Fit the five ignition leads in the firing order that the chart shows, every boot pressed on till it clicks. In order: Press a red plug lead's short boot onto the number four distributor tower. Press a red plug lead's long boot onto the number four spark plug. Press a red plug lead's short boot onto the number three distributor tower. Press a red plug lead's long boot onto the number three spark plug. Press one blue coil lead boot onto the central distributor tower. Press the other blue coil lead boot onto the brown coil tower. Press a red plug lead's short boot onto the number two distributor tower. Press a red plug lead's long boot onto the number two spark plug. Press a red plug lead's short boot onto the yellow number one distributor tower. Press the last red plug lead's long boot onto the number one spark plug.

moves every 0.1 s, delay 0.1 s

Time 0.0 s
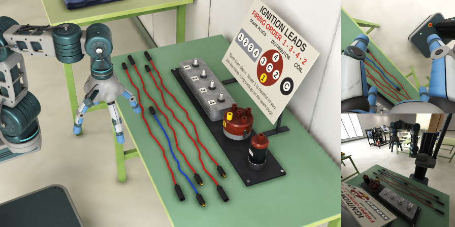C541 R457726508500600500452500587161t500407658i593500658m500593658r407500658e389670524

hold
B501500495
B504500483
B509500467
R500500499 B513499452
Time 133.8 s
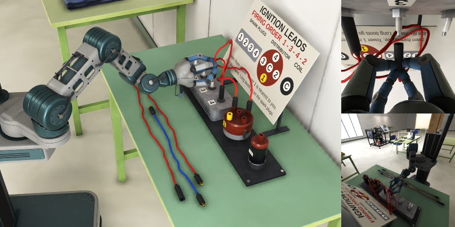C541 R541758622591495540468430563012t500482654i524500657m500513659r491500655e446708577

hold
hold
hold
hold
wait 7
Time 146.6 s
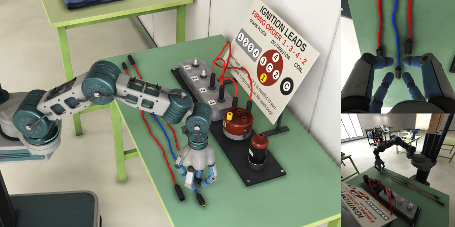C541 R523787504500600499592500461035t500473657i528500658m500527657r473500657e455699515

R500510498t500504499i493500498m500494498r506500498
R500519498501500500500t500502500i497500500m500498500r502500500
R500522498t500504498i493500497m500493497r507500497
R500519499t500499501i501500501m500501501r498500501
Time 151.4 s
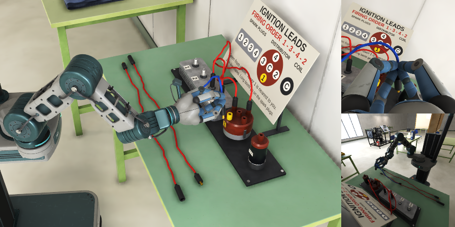C541 R543740552589500546542542420006t500486658i512500658m500511657r485500658e442691510

R537511538523508511500
R534516528518507507500
R525519516511504504500
R516518509504502502500
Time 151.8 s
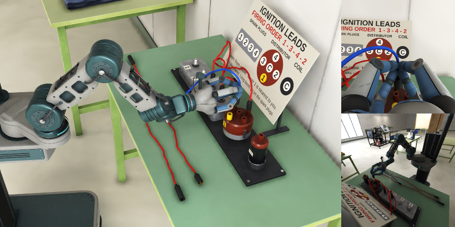C541 R558746567592500538528569433006t500486658i512500658m500511657r485500658e456691529

R507510502
hold
R500501500
hold
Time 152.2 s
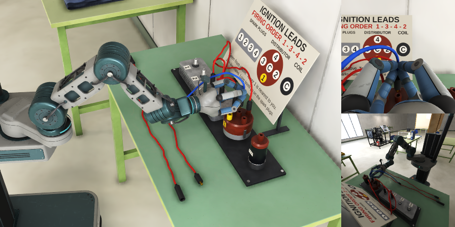C541 R561749568593500537526570434006t500486658i512500658m500511657r485500658e460694532

hold
hold
hold
hold
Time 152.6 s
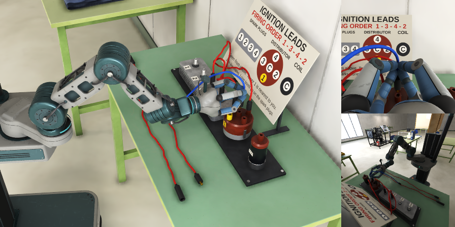C541 R561749568593500537526570434006t500486658i512500658m500511657r485500658e460694532

hold
hold
hold
R498503499501500500500
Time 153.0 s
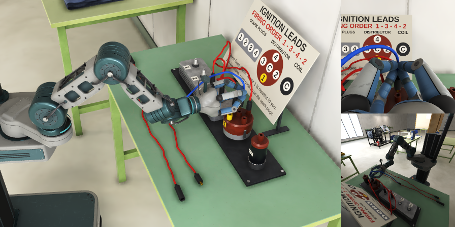C541 R561749568593500537526570434006t500486658i512500658m500511657r485500658e460694532

R496505498501500499500
R497506498
R501505500
R503506502
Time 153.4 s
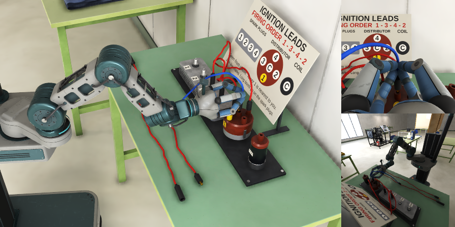C541 R560751567593499537527571434006t500486658i512500658m500511657r485500658e461696531

R504507502
R501508500
R498510500
R498512499
